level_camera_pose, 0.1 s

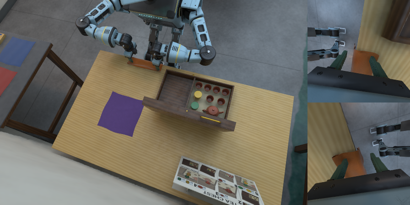R -290 1205 833, 4 100 9, 38 -9 92, 68. L -92 1205 752, 3 100 8, -38 8 -92, 68. Base. Camera 1222, -11 93 35, 99 11 0
R428801458504600509538491592068 L477801438503600508462508408068 B500500500

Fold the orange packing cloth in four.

R428802460504599511538488592068 L478802440503599510462511408068
